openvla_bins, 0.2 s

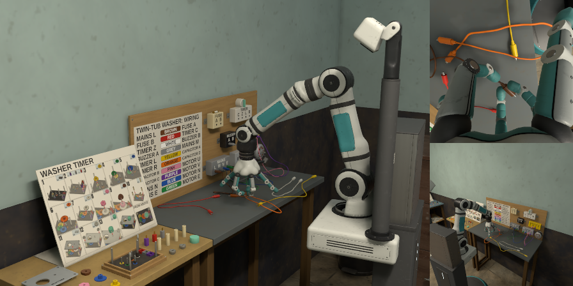R 126 202 2116, 2 96 29, -29 28 -91, 21, tips 0 -17 133, 110 -36 132, 12 15 134, -12 15 134, -113 -37 129. Base. Camera 721, 0 -97 -22

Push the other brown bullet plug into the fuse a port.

127 100 128 123 143 134 9 128 128 128 128 128 128 127 127 127 128 127 127 128 128 128 128 128 128
